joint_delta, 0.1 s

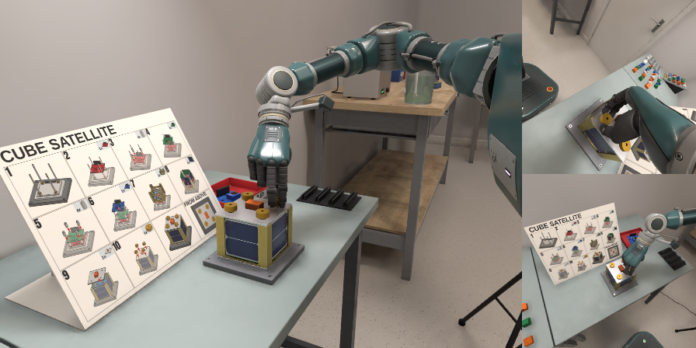R joints 106 57 -115 108 128 -55 -64, 446 -121 124, 1 0 -100, -15 99 0, 19, tips 15 31 124, 24 64 126, 6 65 125, -9 40 58, -22 40 52. Torso joints 631. Base. Camera 269 620 420, 26 -91 -31, -96 -27 -1

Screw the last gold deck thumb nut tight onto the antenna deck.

R464425542409557327259502t499499499i500500499m500501499r500500500l500500500 B500500500
